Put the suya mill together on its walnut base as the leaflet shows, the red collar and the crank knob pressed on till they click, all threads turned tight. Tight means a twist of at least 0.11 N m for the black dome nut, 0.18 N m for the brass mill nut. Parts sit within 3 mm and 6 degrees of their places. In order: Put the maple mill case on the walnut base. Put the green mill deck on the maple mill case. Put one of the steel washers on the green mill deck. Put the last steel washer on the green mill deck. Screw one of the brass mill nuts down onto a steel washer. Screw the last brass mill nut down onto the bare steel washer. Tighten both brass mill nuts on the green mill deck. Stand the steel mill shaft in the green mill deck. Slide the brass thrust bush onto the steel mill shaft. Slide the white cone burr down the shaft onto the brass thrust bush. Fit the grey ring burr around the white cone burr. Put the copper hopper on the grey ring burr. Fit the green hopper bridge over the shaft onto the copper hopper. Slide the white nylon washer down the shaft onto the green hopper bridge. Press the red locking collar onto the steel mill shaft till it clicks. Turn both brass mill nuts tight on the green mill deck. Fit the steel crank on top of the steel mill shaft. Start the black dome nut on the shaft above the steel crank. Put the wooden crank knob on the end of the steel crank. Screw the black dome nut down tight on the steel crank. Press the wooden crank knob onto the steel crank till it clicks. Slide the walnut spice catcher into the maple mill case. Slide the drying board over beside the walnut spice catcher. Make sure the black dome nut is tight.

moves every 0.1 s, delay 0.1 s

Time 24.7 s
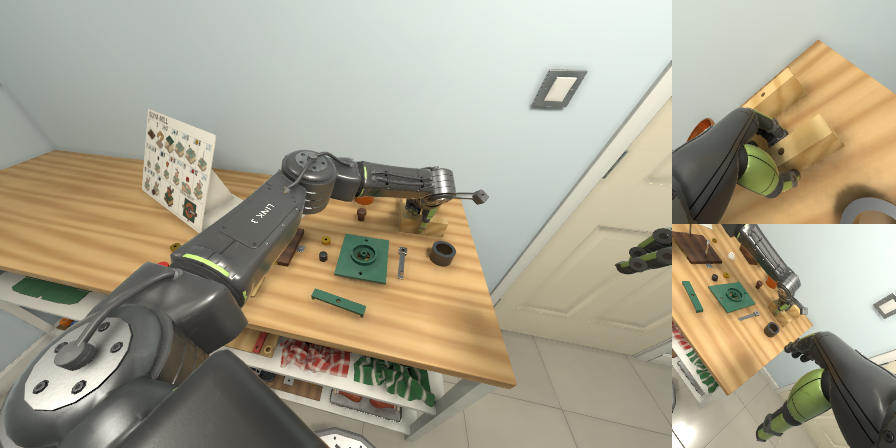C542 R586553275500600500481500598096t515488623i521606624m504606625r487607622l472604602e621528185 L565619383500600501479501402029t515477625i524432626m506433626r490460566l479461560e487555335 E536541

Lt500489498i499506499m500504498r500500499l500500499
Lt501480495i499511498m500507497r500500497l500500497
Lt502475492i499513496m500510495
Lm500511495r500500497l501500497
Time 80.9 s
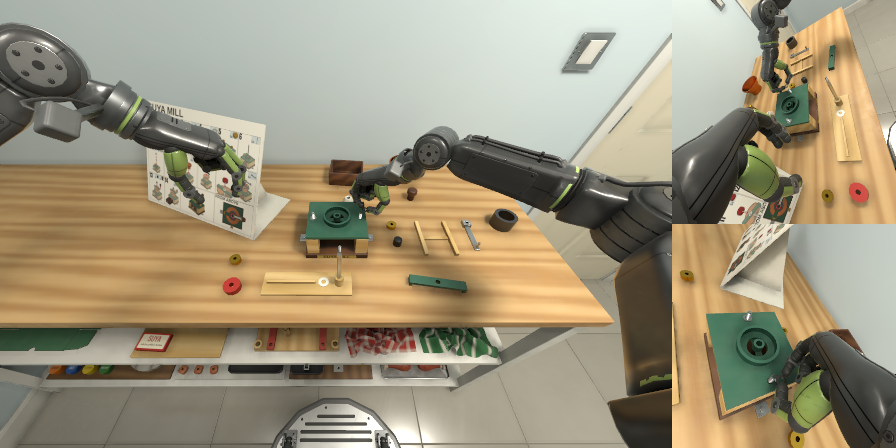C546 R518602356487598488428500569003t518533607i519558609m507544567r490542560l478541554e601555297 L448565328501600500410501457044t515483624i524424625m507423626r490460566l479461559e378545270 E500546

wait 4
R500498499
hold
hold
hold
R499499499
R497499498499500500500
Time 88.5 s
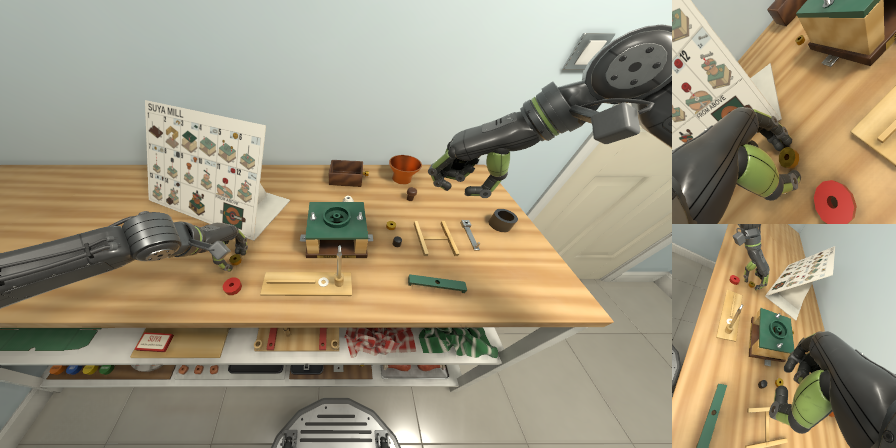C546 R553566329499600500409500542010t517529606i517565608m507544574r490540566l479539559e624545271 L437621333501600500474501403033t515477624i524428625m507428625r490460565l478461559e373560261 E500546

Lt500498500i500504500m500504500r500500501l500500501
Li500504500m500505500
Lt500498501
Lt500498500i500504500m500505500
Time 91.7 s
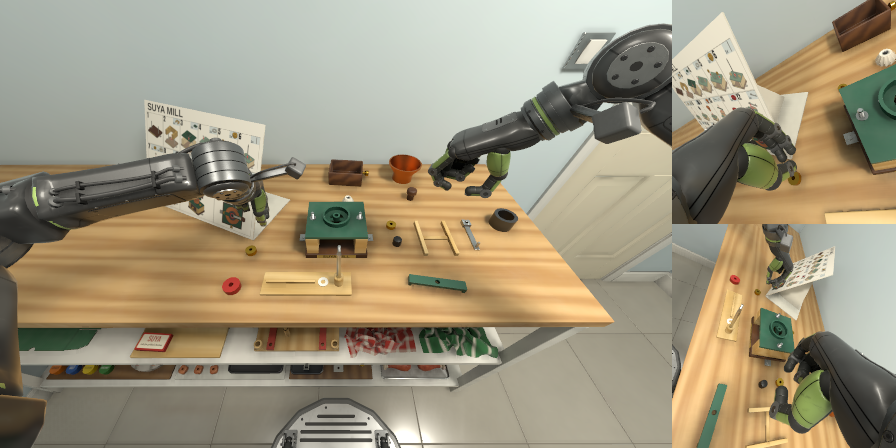C546 R553566329499600500409500542010t517529606i517565608m507544574r490540566l479539559e624545271 L458594342501600501527501404002t515463624i524445625m506447625r490460566l479461560e393551290 E500546

Lt500500501i500501500m500497500
L494503498500503500500t500515500i500484500m500481500
L486509497500507500500t500522500i501478500m500475500
L480514496500511500500i500481500
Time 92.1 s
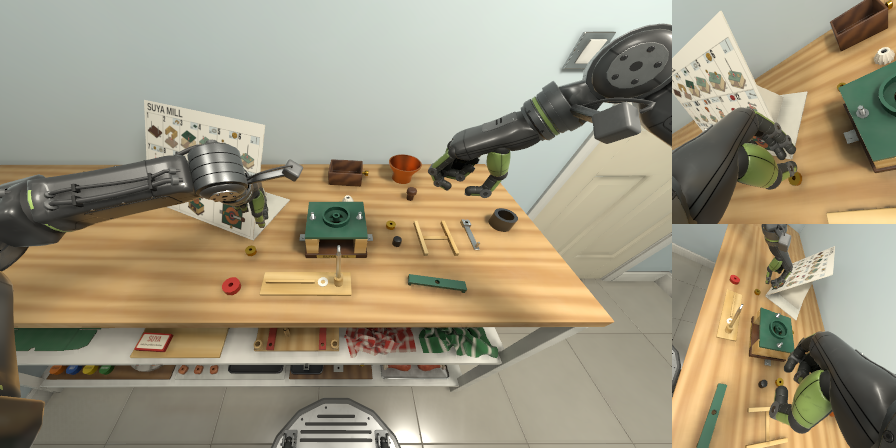C546 R553566329499600500409499542010t517529606i517565608m507544574r490540566l479539559e624545271 L456596342501600501523501403016t515469625i524438625m507437625r490460566l479461560e391551289 E500546

L477516496499513500500
L479515497499513501500
L485513497500512501500
L490514498500507500500
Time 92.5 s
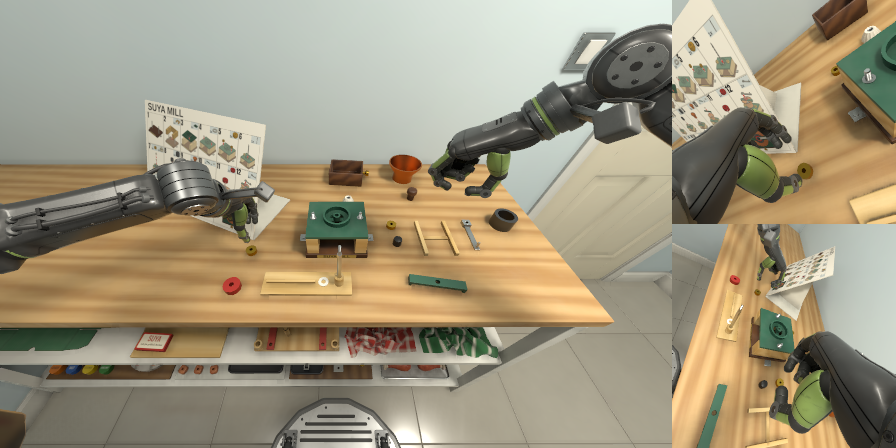C546 R553566329499600500409500542010t517529606i517565608m507544574r490540566l479539559e624545271 L448603341500600500505500400044t515483624i524424625m506423625r490460566l479461560e383555279 E500546

L492518498
L494519498500501500500
L497516499
L499509499
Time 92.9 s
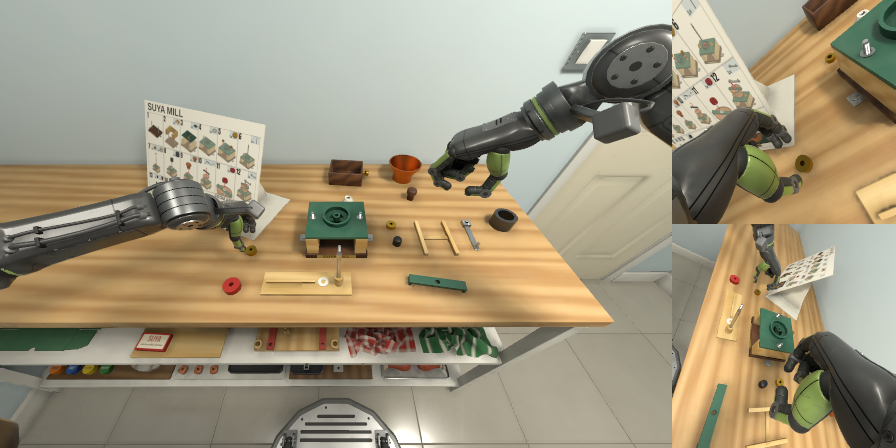C546 R553566329499600500409500542010t517529606i517565608m507544574r490540566l479539559e624545271 L445610341500600500500500400044t515483624i524424625m506423625r490460566l479461560e380558275 E500546

hold
hold
L501510499
L501520499t500495500i500505500m500505500
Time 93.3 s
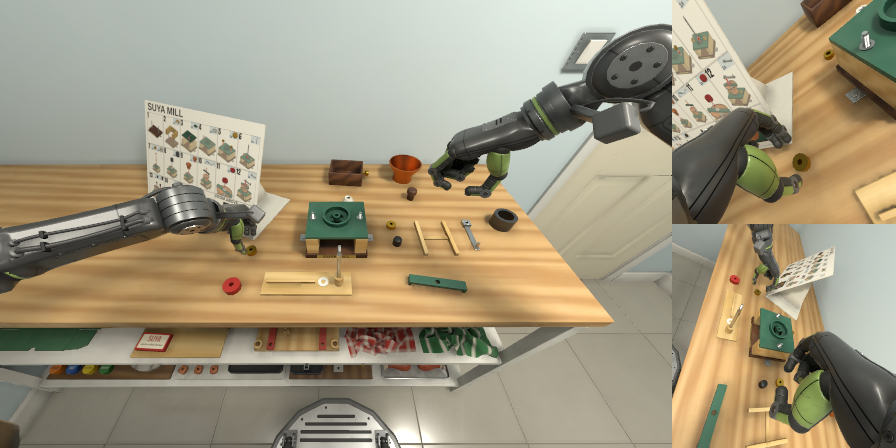C546 R553566329499600500409500542010t517529606i517565608m507544574r490540566l479539559e624545271 L445612341500600500500500400044t515483624i524424625m506423625r490460566l479461560e380559275 E500546

L501521499e502507502
L500515499t500498500i500501500m499500500e501504501
L500507499t500494499i499502499m500501499r500500499l500500499e501502501
Lt500501500i500501500m500500501r500500501l500500499
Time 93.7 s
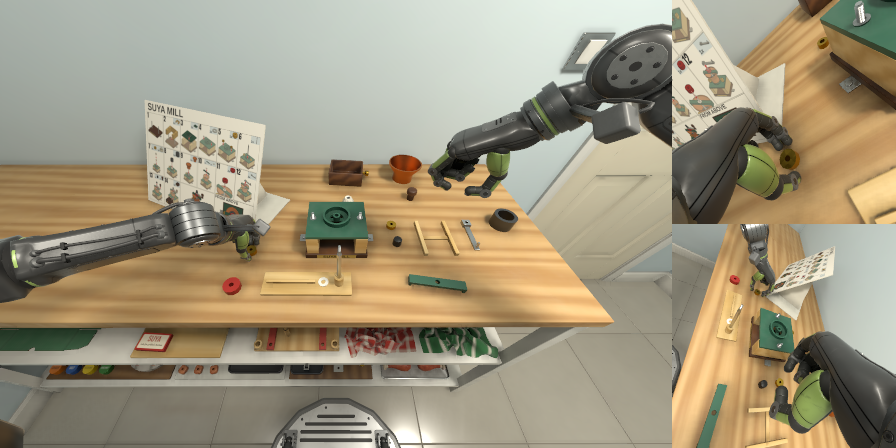C546 R553566329499600500409500542010t517529606i517565608m507544574r490540566l479539559e624545271 L445621341500600500500500400037t515479624i524428625m506426625r490460566l479461560e380562275 E500546

L500499499t500497500i500503500m500503500r500500499
Lt500497500i500503500m500503500r500500501l500500501
Lt500496500i500504500m500505500
Lt500496500i500504500m500505500
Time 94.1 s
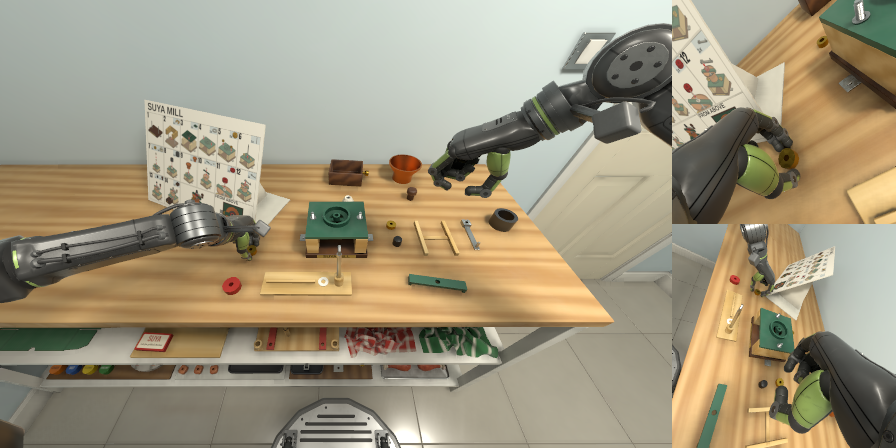C546 R553565329499600500409500542010t517529606i517565608m507544574r490540566l479539559e624545271 L445621341500600500500500400030t515475624i524431625m506430625r490460566l479461560e380562275 E500546

Lt500497500i500504500m500505500
Lt500496500i500504500m500505500
Lt500496500i500504500m500505500
Lt500499500i499500500m500501500
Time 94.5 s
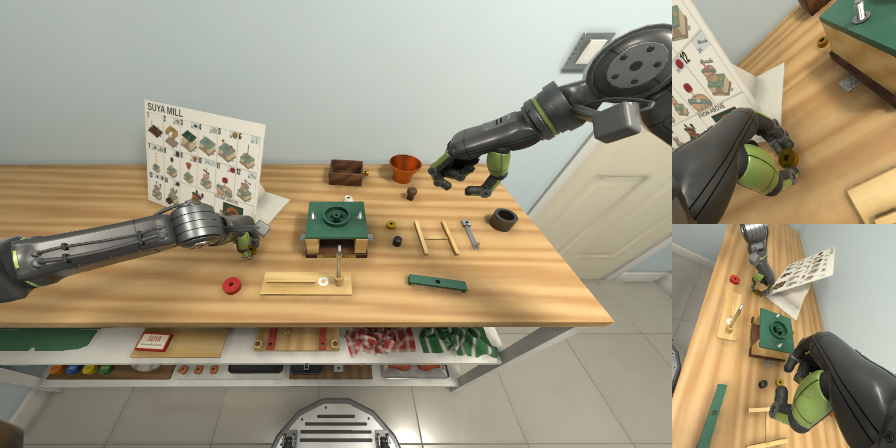C546 R553566329499600500409500542010t517529606i517565608m507544574r490540566l479539559e624545271 L445621341500600500500500400022t515473624i524436625m506435626r490460566l478461560e380562275 E500546

Lt500494498i499501499m500502498r500500498l500500498
Lt501489497i499503499m500503498r500500497l501500497
Lt501489497i500505499m500504498r500500497
Lm500506498r500500497l501499497
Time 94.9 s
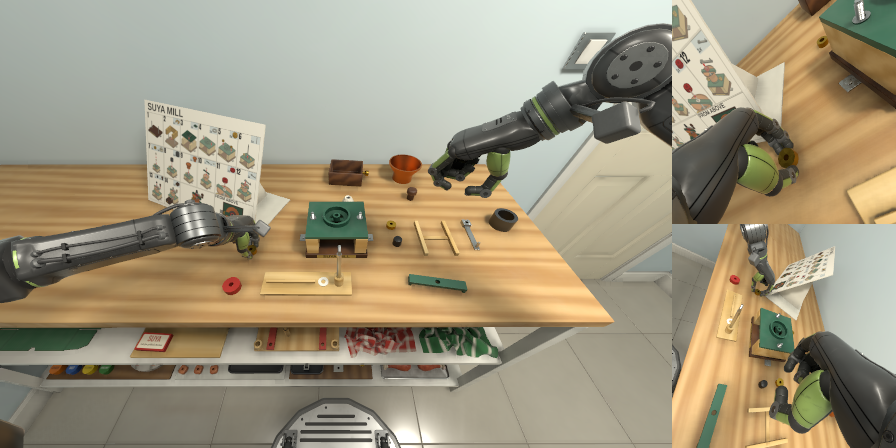C546 R553566329499600500409500542010t517529606i517565608m507544574r490540566l479539559e624545271 L445621341500600500500500400021t516471624i523435625m506435625r490460564l479461558e380562275 E500546

Li500506498r500500497
Lr500500497l500500498
Lr500500497l500500498
hold
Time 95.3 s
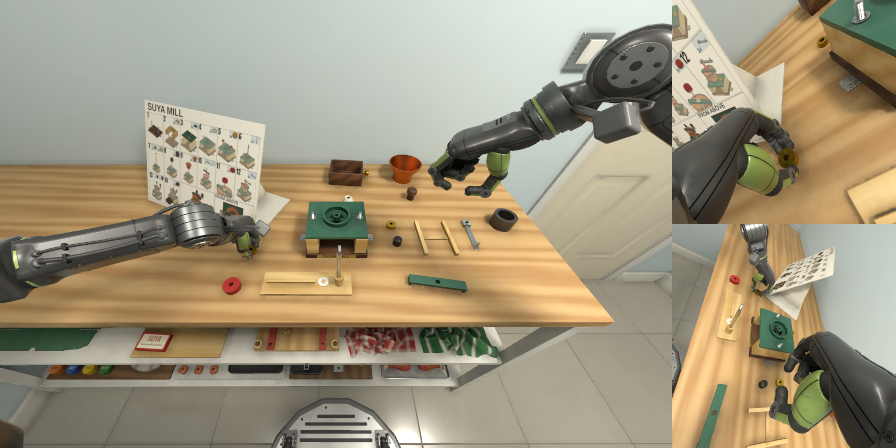C546 R553566329499600500409500542010t517529606i517565608m507544574r490540566l479539559e624545271 L445621341500600500500500400020t516471624i524437625m506436625r490460561l479460555e380562275 E500546

L500496499t500489497i499504499r500499497l500499498
L502484499
L505471501500499500500
L509470502500494500500i499505499r500499499l500499498
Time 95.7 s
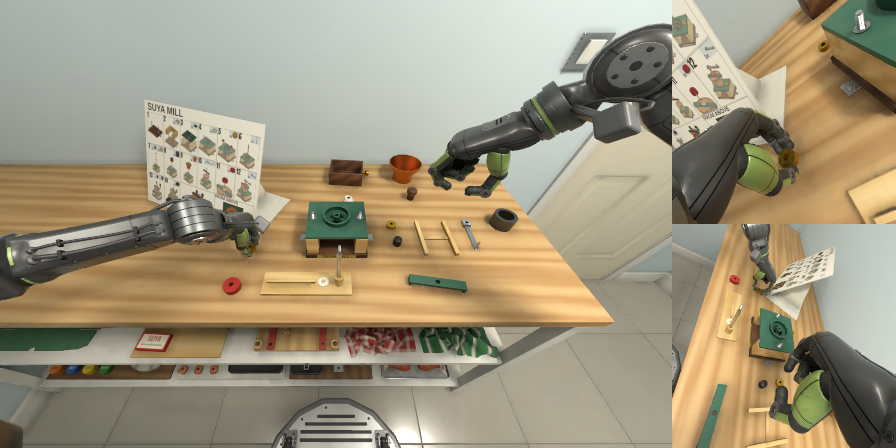C546 R553566329499600500409500542010t517529606i517565608m507544574r490540566l479539559e624545271 L446617341500600500500500400020t515471624i524436625m506435625r490459558l479459553e381561275 E500546

L514474503500489500500
L520473506500486500500e521488527
L524470508500484500500r499499499
L526470507500483500500
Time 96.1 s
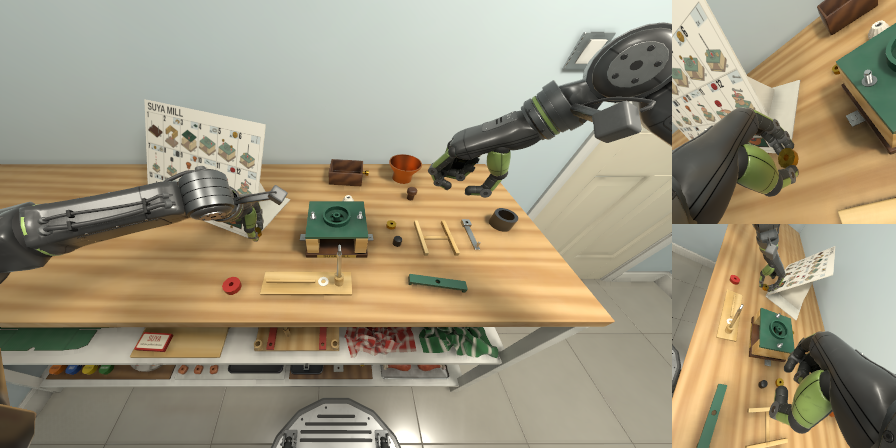C546 R553565329500600500409500542010t517529606i517565608m507544574r490540566l479539559e624545271 L453604343500600500517500401020t515471624i524436625m506435625r490458557l478458551e386557283 E500546

L526472507500483500500
L525476507500483500500
L526481507500483500500
L532487509500483501500e545484525
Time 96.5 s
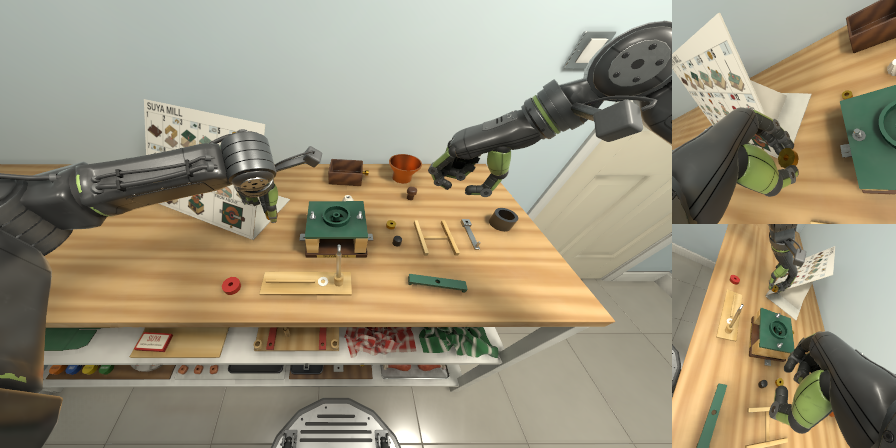C546 R553565329499600500409500542010t517529606i517565608m507544574r490540566l479539559e624545271 L464593347501600500542499409020t515471624i524436625m506435625r490458556l478458551e400551296 E500546

L538491511500484501500e550473522
L537496511501485500500t502490497r500499499e548473516
L531499509501486500500e544479511
L522501506501489500500e534484506
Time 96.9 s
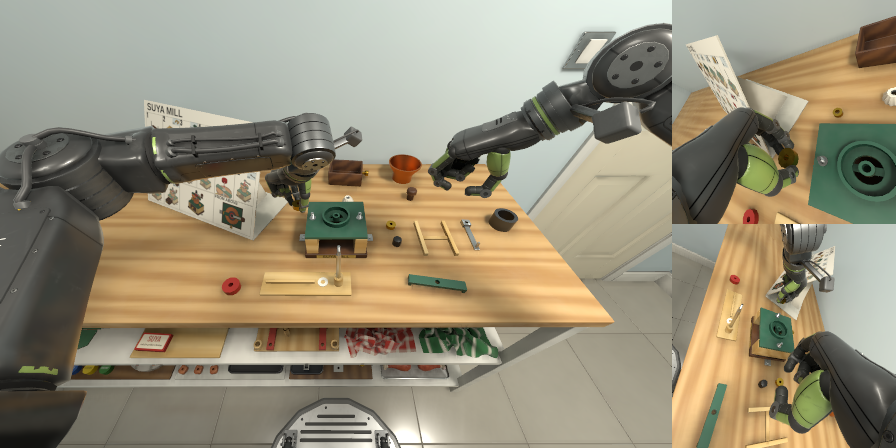C546 R553566328499600500409500542010t517529606i517565608m507544574r490540566l479539559e624545271 L479591352500600500563500422020t516471624i524436625m506436625r490457556l478458551e421542305 E500546

L514502504501492500500e525488503
L507507502e515497502
L504510501
L501508500
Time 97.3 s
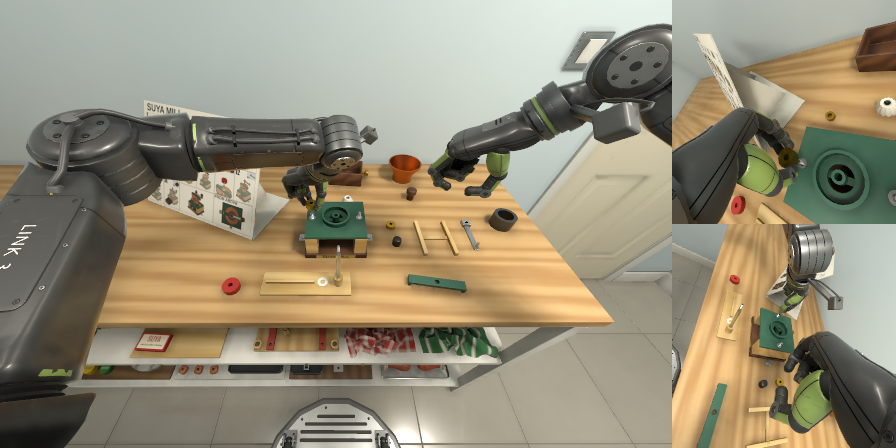C546 R553566328499600500409500542010t517529606i517565608m507544574r490540566l479539559e624545271 L485594354500600500570500429020t516471624i524436625m506436625r490457556l478458551e432537307 E500546

hold
hold
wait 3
L498499499
hold
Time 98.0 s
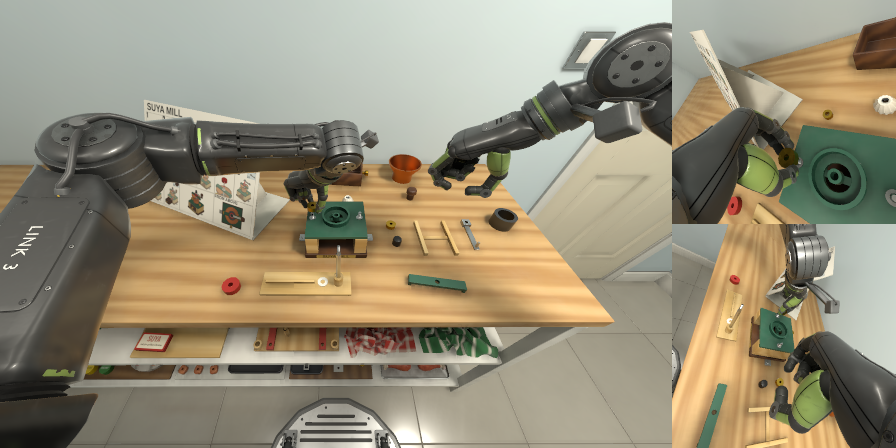C546 R553565328499600500409500542010t517529606i517565608m507544574r490540566l479539559e624545271 L486595354500600500570500429020t516471624i524436625m506436625r490457556l478458551e433538308 E500546

Lt500490498
hold
hold
L498499499
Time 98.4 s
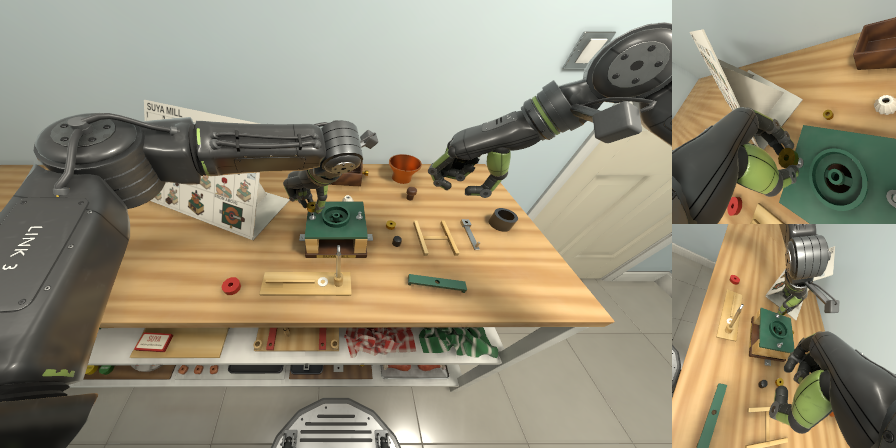C546 R553565328499600500409500542010t517529606i517565608m507544574r490540566l479539559e624545271 L486595354500600500570500429020t516471624i524436625m506436625r490457556l478458551e433538308 E500546

L497499498
L498501498
L499503499
L499504499
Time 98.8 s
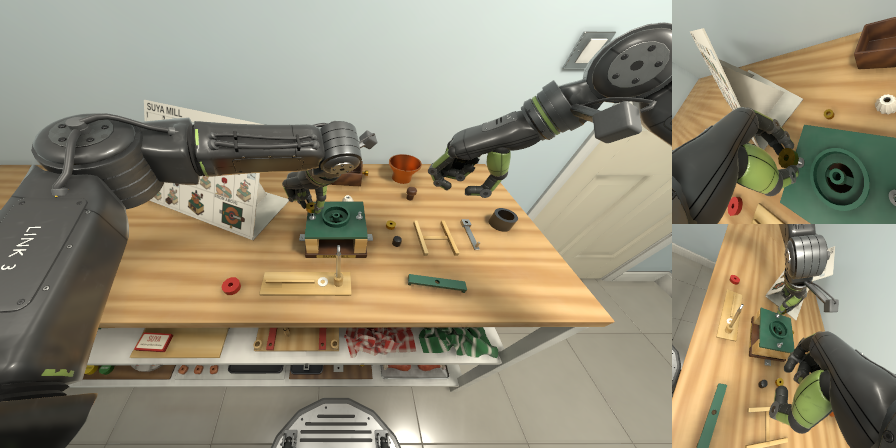C546 R553565328499600500409500542010t517529606i517565608m507544574r490540566l479539559e624545271 L485596354500600500570500429020t516471624i524436625m506436625r490457556l478458551e432539308 E500546

L499504499
L499505499
L499505498
L499504498
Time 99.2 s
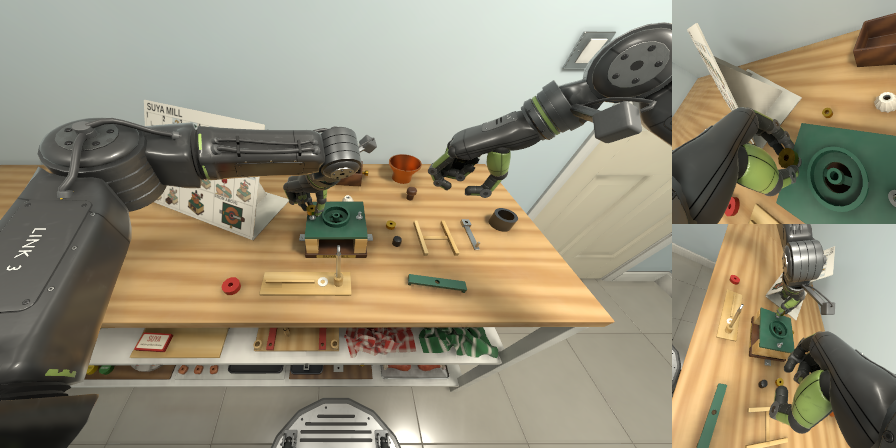C546 R553565328499600500409500542010t517529606i517565608m507544574r490540566l479539559e624545271 L485598354500600500570500429020t516471624i524436625m506436625r490457556l478458551e432540308 E500546

L499504499
L499503499
hold
L499500498
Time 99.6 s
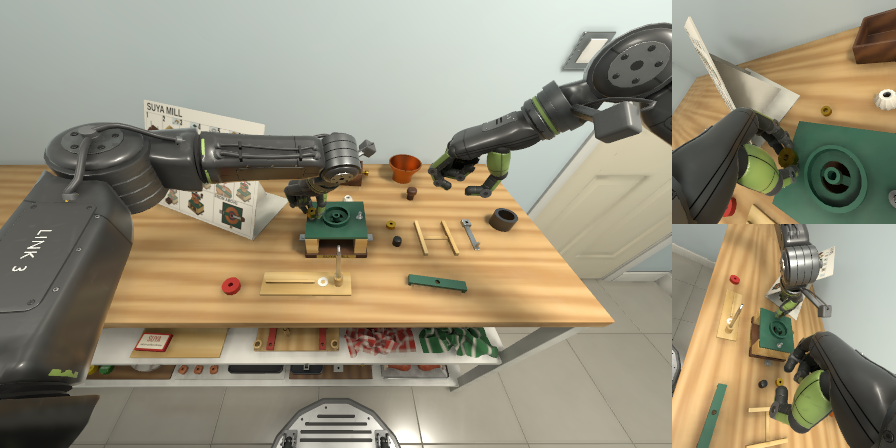C546 R553565328499600500409500542010t517529606i517565608m507544574r490540566l479539559e624545271 L485600354500600500570500429020t516471624i524436625m506435625r490457556l478458551e433541308 E500546

hold
L499499499
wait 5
L499499498500514500500
L499499499500528500500
L498499499500533500500
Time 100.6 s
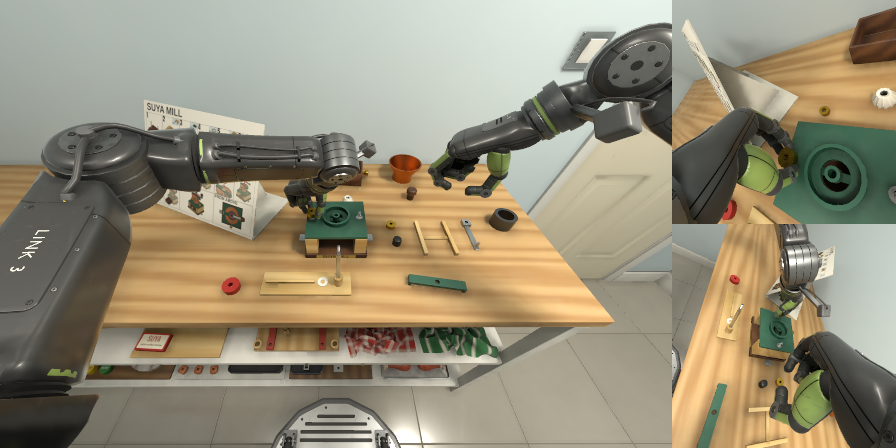C546 R553566328499600500409499542010t517529606i517565608m507544574r490540566l479539559e624545271 L485600354500600500564500423020t516471624i524436625m506435625r490457556l478458551e430541308 E500546

L498499499500531500500t500493498i499504499m500504499
L499499499500520500500t500497500i500501500m500501500
L497498498500507499500t499501500i500499500m500499500e493497497
L488498489t499503500i500497500m500497500
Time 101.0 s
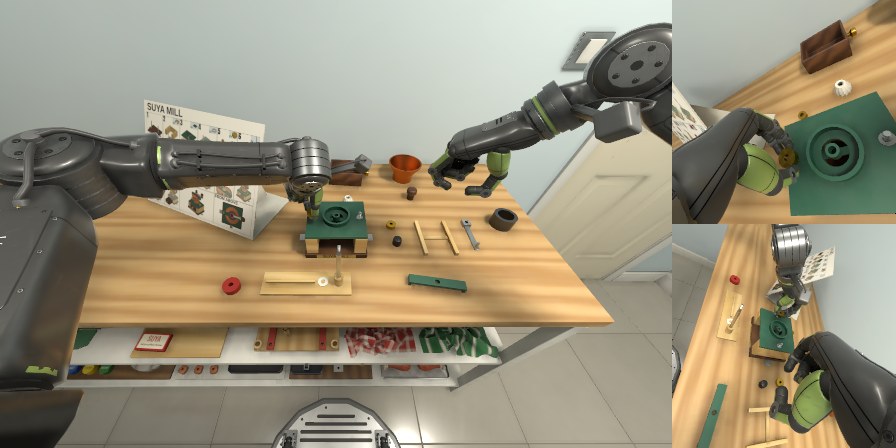C546 R553565328499600500409500542010t517529606i517565608m507544574r490540566l479539559e624545271 L485600354499600500527500404021t516471624i524436625m506435625r490457556l478458551e420541305 E500546

L481499481t499504500i500497500m500496500
L494499486t500503500i499501499
L513499497i499504499
L525499505i500505499
